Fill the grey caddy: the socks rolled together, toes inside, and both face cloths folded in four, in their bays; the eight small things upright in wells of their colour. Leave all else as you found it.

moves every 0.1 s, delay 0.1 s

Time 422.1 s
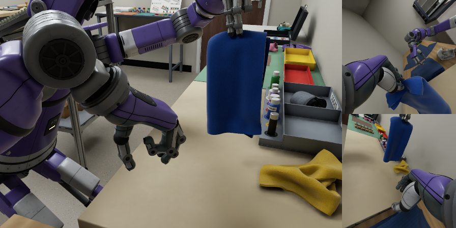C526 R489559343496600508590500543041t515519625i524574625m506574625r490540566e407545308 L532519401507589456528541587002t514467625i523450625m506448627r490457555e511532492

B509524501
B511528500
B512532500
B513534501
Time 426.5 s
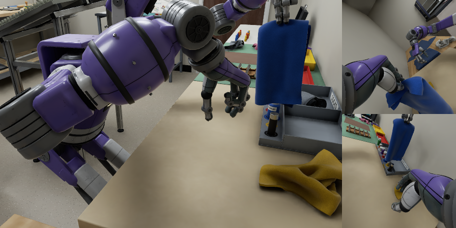C526 R524559384496600508590500543041t515519625i524574625m506574625r490540566e443545349 L573519441510589455527541587002t513467625i523451625m506448627r490457555e547532531

L519500495499498497500
L520500495499498497500
L520501495499498497500
L519501495498498497500
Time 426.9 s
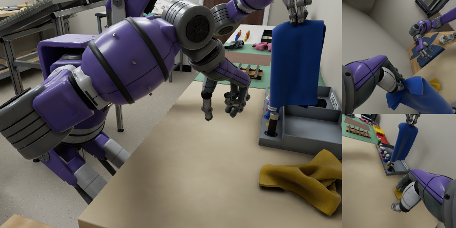C526 R524559384496600508590500543041t515519625i524574625m506574625r490540566e443545349 L581519439515588454526541587002t513467625i523451625m506448627r490457555e547531527

L520500495498498497500
L520500495499497496500
L519500494499497496500
L519501494499498497500
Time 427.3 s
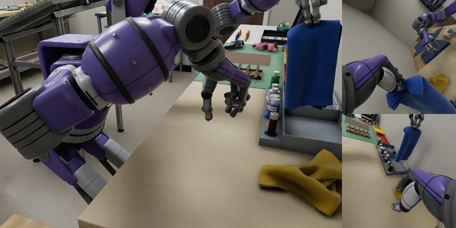C526 R524559384496600508590500543041t515519625i524574625m506574625r490540566e443545349 L590519436521586453525542587002t513467625i523451625m506448627r490457555e548530521

L519505495e498495489
L517509495500499499500e499496490
L512513495501500500500e500502490
L507518496502501501500
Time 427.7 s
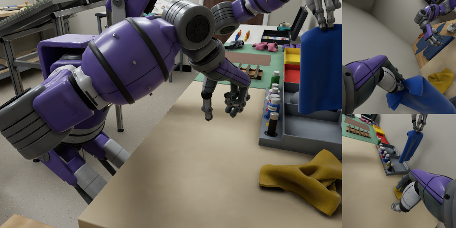C526 R524559384496600508590500543041t515519625i524574625m506574625r490540566e443545349 L598523434522586453525541588002t513467625i523451625m506448627r490457555e547529515

L504520497503501502500
L503520497503502502500
L502520497503502503500
L501520498504502503500
